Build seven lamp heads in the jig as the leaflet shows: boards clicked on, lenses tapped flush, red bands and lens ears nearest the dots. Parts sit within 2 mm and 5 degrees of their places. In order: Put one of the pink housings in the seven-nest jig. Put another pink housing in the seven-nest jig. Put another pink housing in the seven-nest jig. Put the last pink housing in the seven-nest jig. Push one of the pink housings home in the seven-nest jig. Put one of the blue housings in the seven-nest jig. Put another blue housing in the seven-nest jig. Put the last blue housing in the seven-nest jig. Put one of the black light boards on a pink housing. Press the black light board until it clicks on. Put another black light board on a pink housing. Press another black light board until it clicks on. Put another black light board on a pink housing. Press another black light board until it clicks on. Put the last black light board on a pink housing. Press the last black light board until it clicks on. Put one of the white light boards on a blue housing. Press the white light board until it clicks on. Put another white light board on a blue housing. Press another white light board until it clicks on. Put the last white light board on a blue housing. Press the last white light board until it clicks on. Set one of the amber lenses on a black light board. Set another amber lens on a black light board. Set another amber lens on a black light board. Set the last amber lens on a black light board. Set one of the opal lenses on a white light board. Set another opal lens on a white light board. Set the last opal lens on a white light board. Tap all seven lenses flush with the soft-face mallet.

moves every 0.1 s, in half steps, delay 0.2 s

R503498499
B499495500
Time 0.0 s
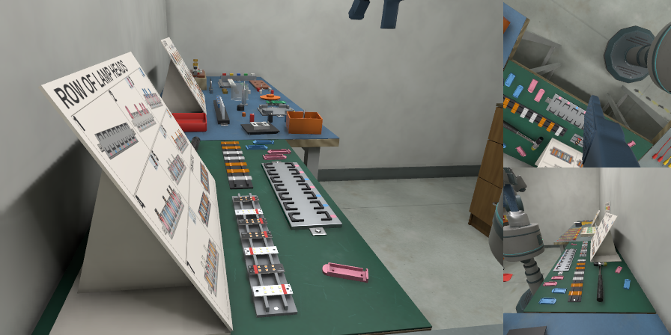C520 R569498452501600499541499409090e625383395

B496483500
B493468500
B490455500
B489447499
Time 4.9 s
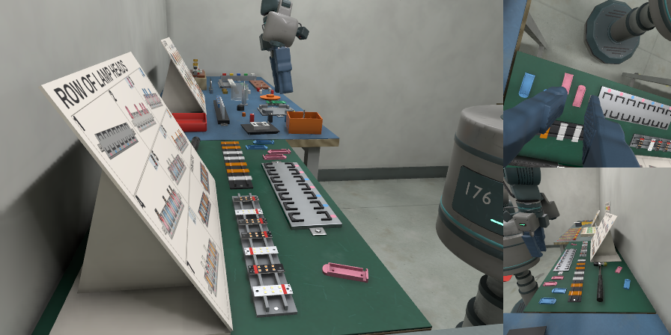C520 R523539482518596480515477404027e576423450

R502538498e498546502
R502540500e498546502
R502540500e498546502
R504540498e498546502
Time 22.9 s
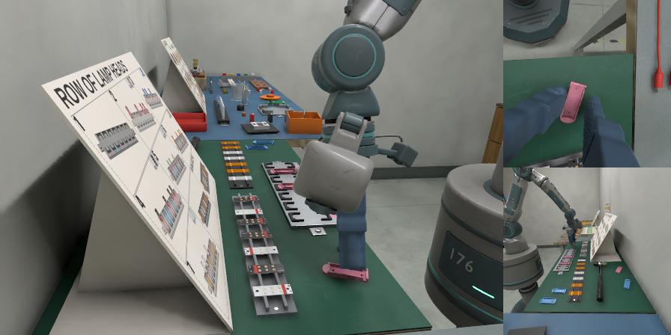C520 R535571352510596475478478405028e589437391

hold
R500500500
hold
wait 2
R501508504500502500500
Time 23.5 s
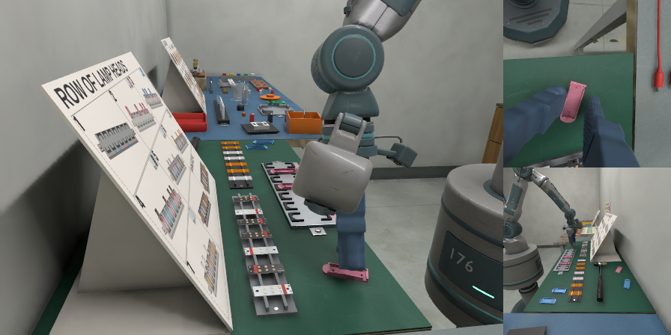C520 R535571352510596475478478405028e588438391

R499518504500504500500
R501524504
R501520502
R503512501
R502504499
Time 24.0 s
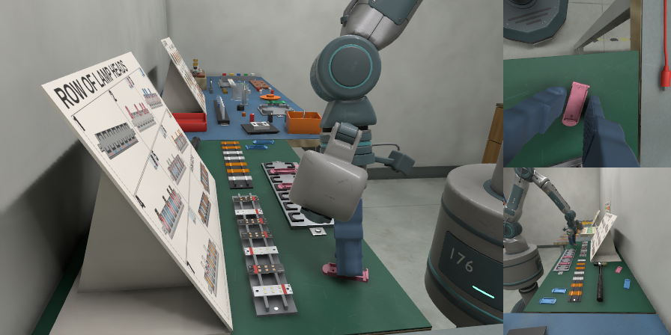C520 R535574352509596475476478405028e586439390

hold
R502502499500500500490
hold
hold
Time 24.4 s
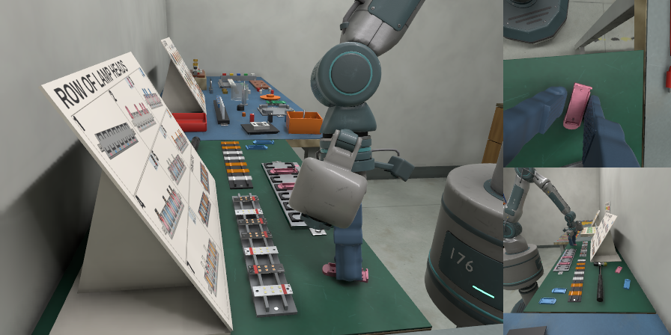C520 R535576353509597476476479405027e585439390

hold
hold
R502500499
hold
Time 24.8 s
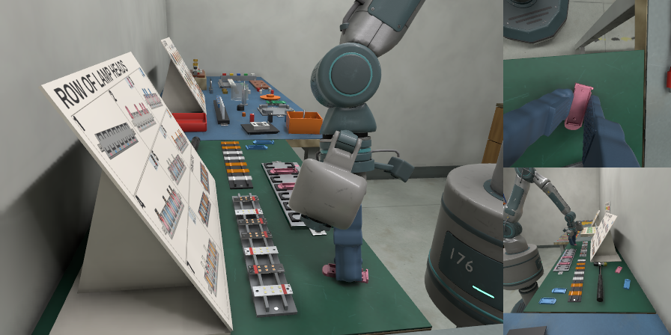C520 R535576353509597476476478405019e585440390

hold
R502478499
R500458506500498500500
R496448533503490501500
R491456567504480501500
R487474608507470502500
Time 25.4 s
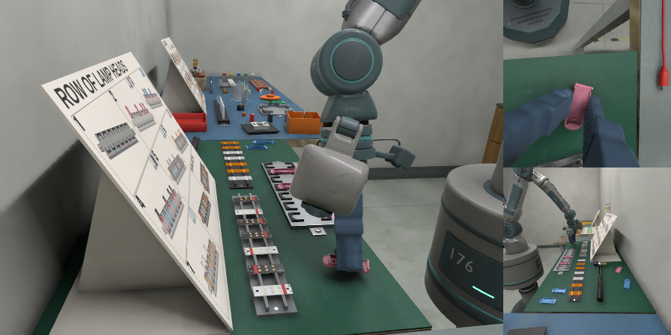C520 R535571354509597476477479405020e588438391

R482488634509462502500
R482498635511460502500
R483500618510466503500
R491506576508478502500
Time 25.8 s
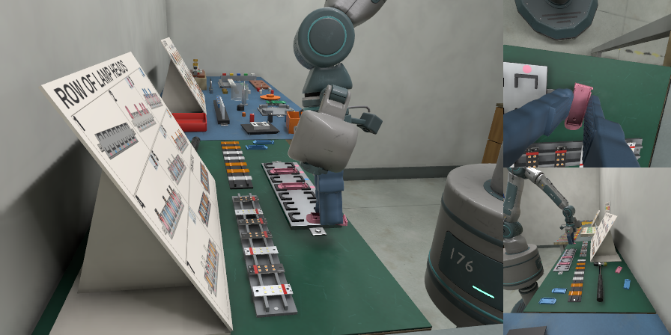C520 R531566376512598482500482402019e590435399

R496514538
R499524510504496500500
R502526502
R502516498
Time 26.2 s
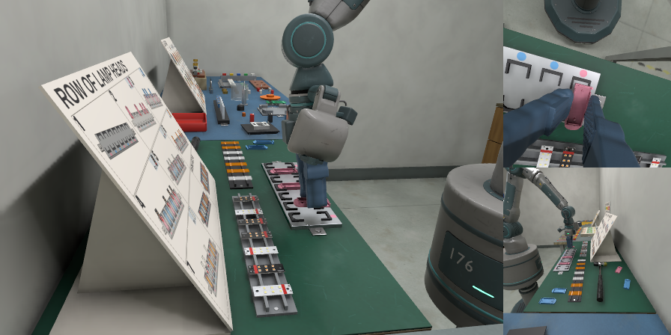C520 R529569390513598487513486402019e587436404

R502506500
hold
hold
R502500498
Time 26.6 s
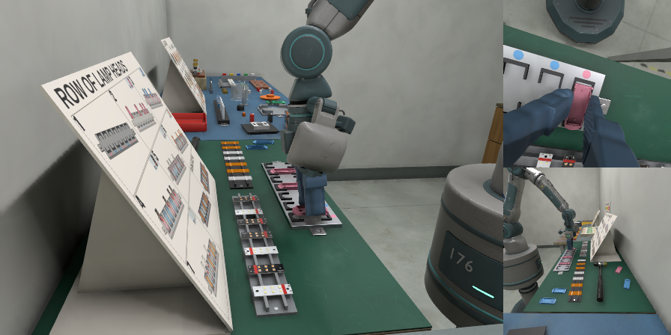C520 R529572390513598488513487402019e585438404

R500504500
R500506500
R500506500
hold
hold
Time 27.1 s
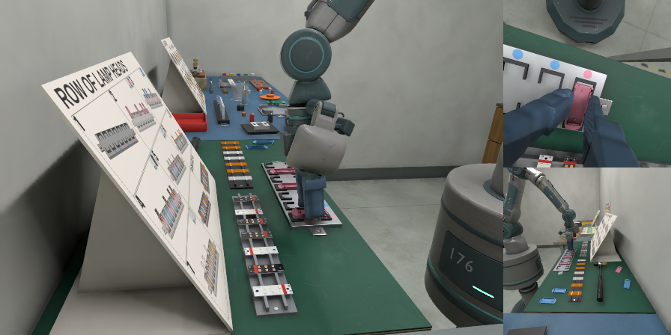C520 R529573390513598488513487402019e584439404

R506500499
R508500497
R506502497
R502502498
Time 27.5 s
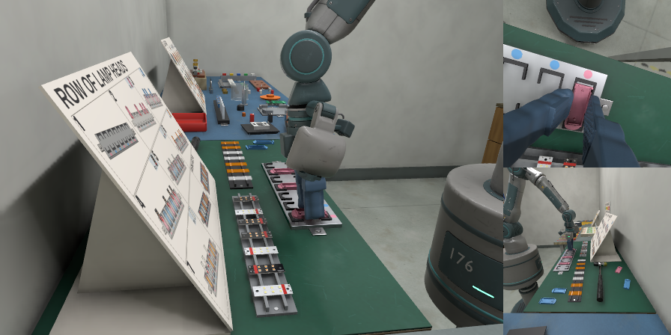C520 R529573390513598488513487402019e584438404

R502502500
hold
hold
hold
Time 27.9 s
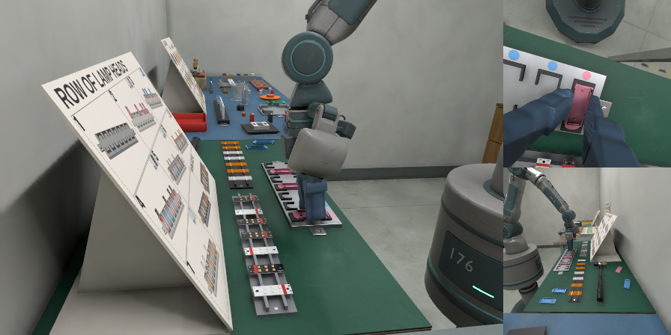C520 R529574390513598488513487402019e584439404

R500500500498500502505
hold
R502500500500500500500
hold
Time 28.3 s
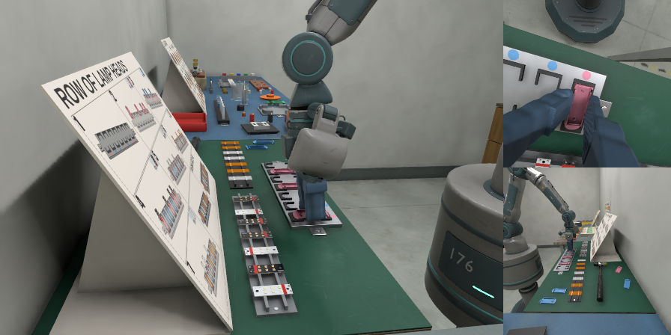C520 R529574389513598488513486402019e584439404

R502496500
R502492500
R502482498
R502468498
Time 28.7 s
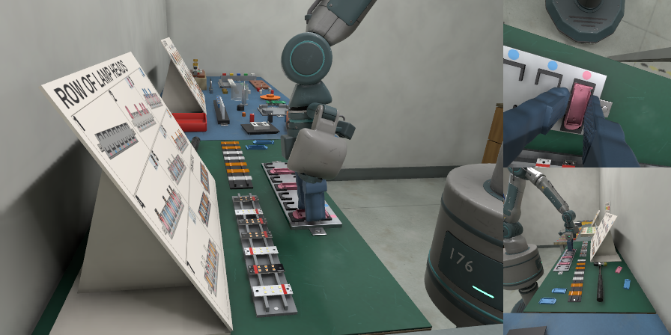C520 R529574390513598488513486402024e583439404

R490460515500498502503
R468464543501494506500
R435476586503486510500
R402488630502478516500
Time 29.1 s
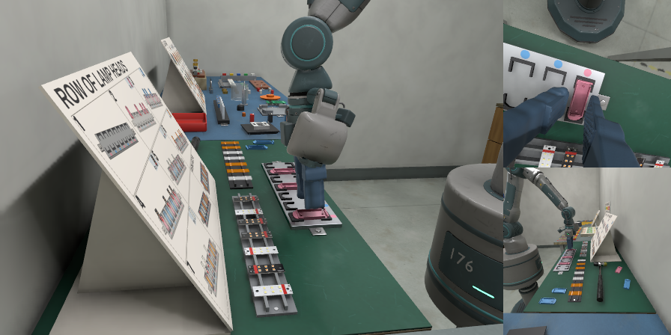C520 R528568392512599488515486402027e587437404

R380496662503470523500
R371500676502464531500
R371500667501456537500
R374498645499450544500
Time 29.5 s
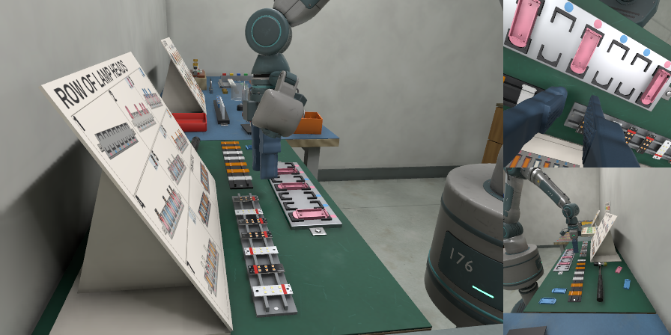C520 R507566419501599490533490406027e581440414

R377496616495448546500
R380496589490448548500
R384498560483450545500
R387498530479454541500
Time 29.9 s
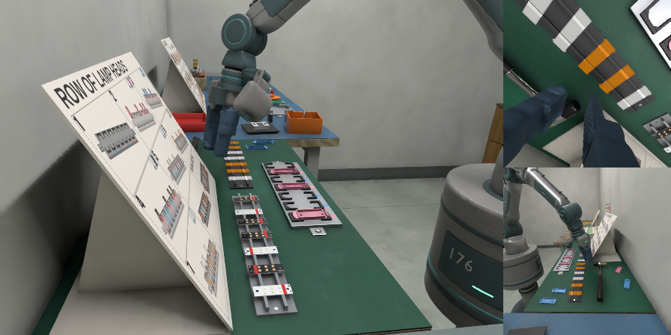C520 R478566448475594478568502427027e569453434

R389498505479460535500
R392498486480468529500
R401498480482474522500
R414496484485480517500
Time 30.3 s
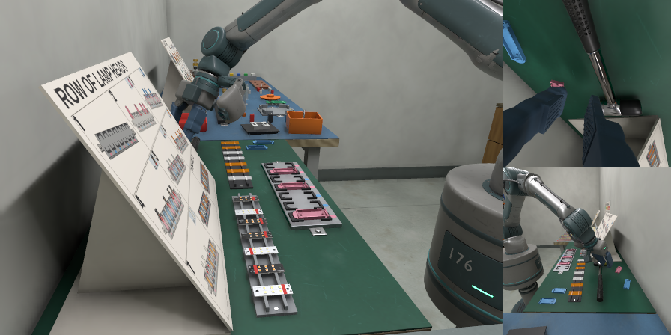C520 R457566452464584459584510447027e560467443

R439498491489488512500
R468502495
R489502496497498505500
R499500496
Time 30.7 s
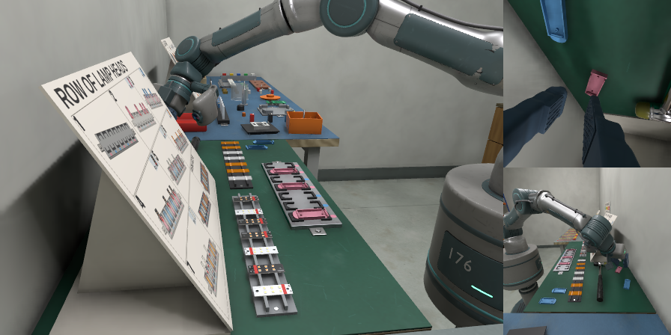C520 R441567450463576447589513457027e549490448

hold
hold
hold
R502496498
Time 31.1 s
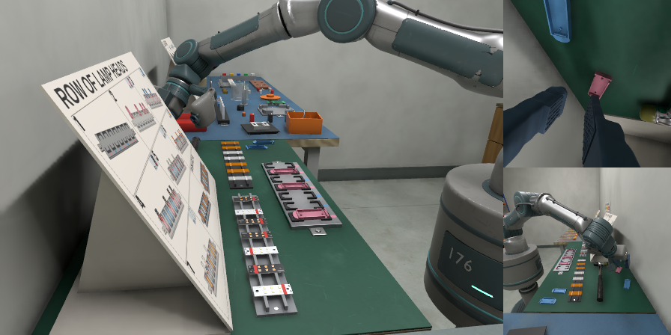C520 R441568450462575446589514457027e549491448

hold
R504502499
R506510501
R506520501
R506524499
R504522499
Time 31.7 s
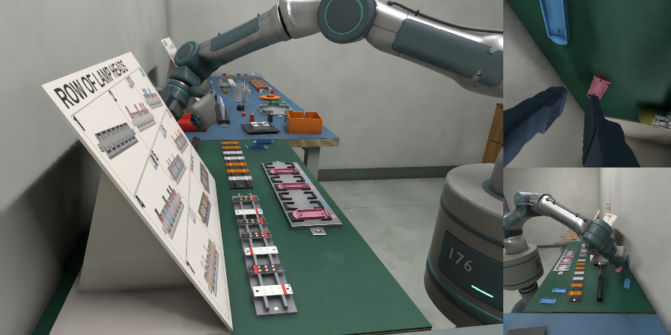C520 R441569450462575446589514457027e549491448

R504514501
R507506507
R510500513
R514496526
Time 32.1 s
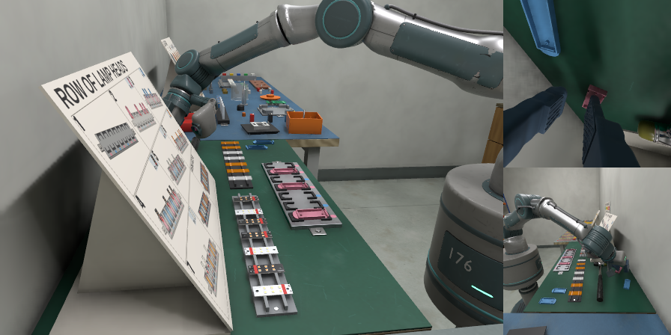C520 R441574451462575446589514457027e548493449

R520496535
R523498541
R521498543
R521498543
